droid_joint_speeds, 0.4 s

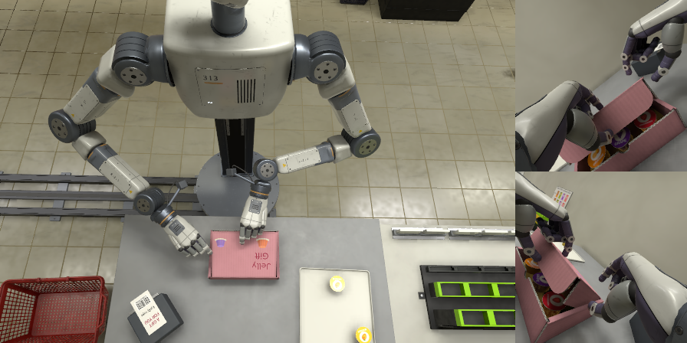R joints 5 49 -48 110 -14 -2 58, 445 -100 918, 37 49 -79, 62 50 60, 25, tips 15 19 124, 15 74 125, 6 44 74, -10 40 66, -21 39 59. L joints 14 34 -73 119 -40 -61 79, 410 23 913, 46 -17 -87, -85 22 -49, 24, tips 14 -20 124, 15 -74 125, 6 -44 71, -10 -40 63, -21 -39 57. Torso joints 835. Base. Camera 635 17 1987, -38 5 -92, 4 100 4

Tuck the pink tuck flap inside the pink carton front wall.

[1.18, 0.15, -1.15, 0.07, 0.73, -0.71, -0.17, 0.74, 0.000, 0.000, 0.000, 0.000, 0.000, 0.000, 0.000, 0.000, 0.000, 0.000, 0.000, 0.000, 0.000, 0.000, 0.000, -0.15, 0.01, -0.02, -0.20, -0.62, 0.19, 0.41, 0.92, 0.002, -0.004, -0.001, 0.002, 0.008, -0.002, 0.000, 0.000, 0.000, 0.000, 0.000, 0.000, 0.000, 0.000, 0.000, 0.000, 0.000, 0.000, 0.000]
